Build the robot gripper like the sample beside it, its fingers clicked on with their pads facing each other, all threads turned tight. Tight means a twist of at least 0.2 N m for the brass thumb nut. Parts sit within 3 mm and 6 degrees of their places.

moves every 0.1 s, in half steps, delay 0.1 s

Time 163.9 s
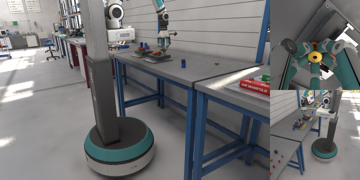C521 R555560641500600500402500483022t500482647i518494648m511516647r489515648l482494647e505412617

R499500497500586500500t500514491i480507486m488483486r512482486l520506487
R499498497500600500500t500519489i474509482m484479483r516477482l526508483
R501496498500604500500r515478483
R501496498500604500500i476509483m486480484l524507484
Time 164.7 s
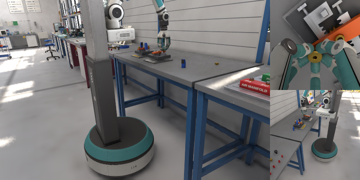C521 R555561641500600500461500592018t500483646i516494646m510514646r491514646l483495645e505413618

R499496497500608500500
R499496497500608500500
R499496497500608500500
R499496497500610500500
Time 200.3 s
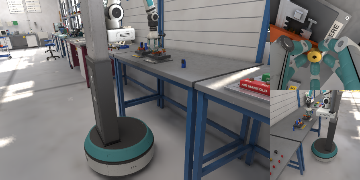C521 R533560630500600500400500492030t500477646i521493646m513519646r487518647l478493647e493406612

hold
R499498497
Rt500501500r500499500l501500500
Rt500504500i497501500m498497500r503496500l505501500
R501496498501502498500t500505500i496501500m498496500
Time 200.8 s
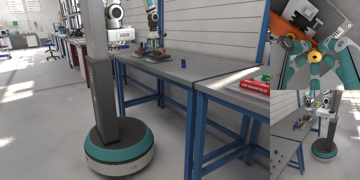C521 R533560630500600500402500479030t500477646i521493646m513519646r487518647l478493647e493406612

Rt500505500m498496500r503496500l505502500
R499498497500502500500t500505500i496501500m497496500l506502500
R499500497500510500500t500500499i496501500m497496500r500500499l501500499
R499500497500522500500t500503498i497501498m498497498r503495497l505502497
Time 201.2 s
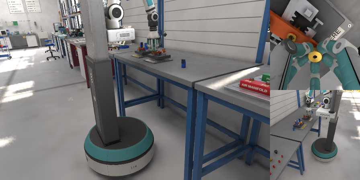C521 R533560630500600500402500480022t500482647i518494646m512516647r489516647l482494648e493405611

R499500497502552501500t500510495i488504493m492489492r509486492l515505491
R499500497502586501500t500515492i483507488m488485488r512482488l521507487
R499498497500604500500t500514493i483507490
R499498497500608500500t500515491i481508488m487484487r512481486l522507486
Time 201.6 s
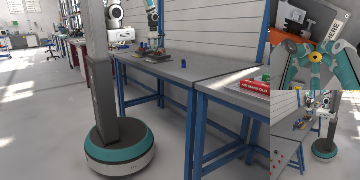C521 R533560630500600500402500518019t500483646i516494646m511514646r490515647l483495647e493405611

R499498497500608500500t500517489i478509485m485481484r514478483l525508483
R499498497500608500500t500518489i477509484m485480483r514477482l526508482
R499498497500608500500
R499498497500608500500r514477483
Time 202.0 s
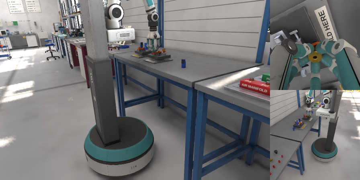C521 R533560630500600500444500583018t500484646i516494645m510514646r490515646l484495646e493406611

R499498497500608500500
R499498497500608500500
R499498497500610500500
R501498498500610500500i478510485l525508483
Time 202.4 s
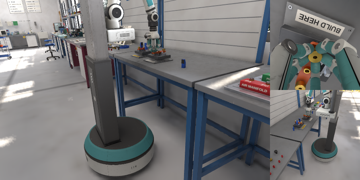C521 R533560630500600500520500598018t500484646i516494645m510514646r491515646l484495646e493406612

R501498498500608500500
R501498498502608501500
R501498498502608501500
R501498498500608500500
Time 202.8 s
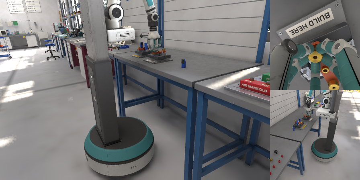C521 R533560630500600500585500553018t500484646i516494645m511514646r491515646l484494646e493406612

R501498498500608500500
R501498498501608498500i478511484r513476483
R499498497501608498500
R499498497500608500500
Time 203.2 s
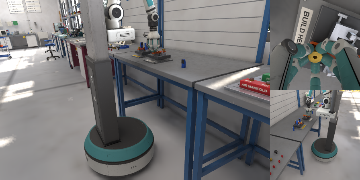C521 R533560630500600500597500476018t500483646i516494645m510514646r490514646l484494646e493406612

R501498498500610500500
R500498496500610500500
R500498496500608500500
R499498497500608500500l525510483
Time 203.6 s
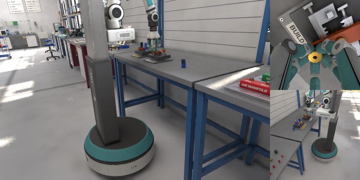C521 R533560630500600500550500414018t500483646i516494645m510514646r490514646l484494646e493406612

R499498497501608498500
R500498496501608498500
R499498497500608500500
R499498497500608500500
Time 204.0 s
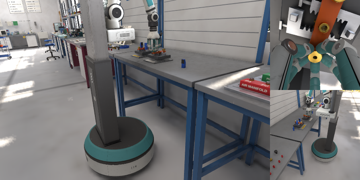C521 R533560630500600500473500404018t500483646i516494645m510514646r490514646l484494646e493406612

R499498497500596500500
R499498497500556500500
hold
Rt500514492i482509488m489482488r511480487l521509487
